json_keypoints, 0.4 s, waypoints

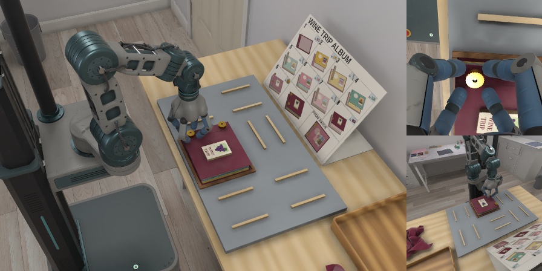R 345 -101 76, 1 1 -100, 77 -64 0, 38, tips 0 -29 158, 28 0 157, 0 28 157, -28 0 157. Base. Camera 59 -1006 1111, 23 63 -74, 94 -35 0
{"arm": {"points": [344.4, -102.0, 195.9, 322.9, -82.4, 75.9, 367.4, -119.8, 75.9], "thumb": [0.0, -28.7, 157.7], "index": [28.3, 0.0, 157.0], "middle": [0.0, 28.4, 157.0], "ring": [-28.2, 0.0, 157.2]}, "base": [0.0, 0.0, 0.000]}

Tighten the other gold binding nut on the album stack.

{"arm": {"points": [344.5, -102.6, 196.1, 317.7, -90.9, 76.1, 372.0, -112.1, 76.1], "thumb": [0.0, -29.1, 156.8], "index": [28.4, 0.0, 157.0], "middle": [0.0, 29.0, 157.1], "ring": [-29.1, 0.0, 157.3]}}
